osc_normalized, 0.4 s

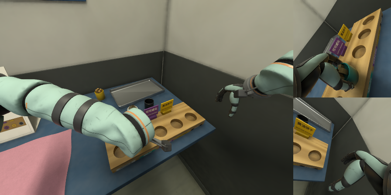R 575 -263 141, 0 0 -100, 100 0 0, 70, tips 12 -2 104, 18 80 105, 4 81 106. L 490 42 63, 4 5 -100, -100 0 -4, 45, tips 13 -7 105, 18 -64 105, 3 -64 105. Base. Camera 264 5 413, 79 6 -61, 6 -100 -2

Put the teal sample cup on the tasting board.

[0.000, 0.000, 0.000, 0.000, 0.000, 0.000, -0.74, 0.000, 0.000, 0.000, 0.000, 0.000, 0.000, 0.000, 0.000, 0.000, -0.003, 0.001, -0.032, 0.000, 0.000, 0.000, 0.27, 0.000, 0.000, 0.000, 0.000, 0.000, 0.000, 0.000, 0.000, 0.000, 0.000, 0.000, 0.000]
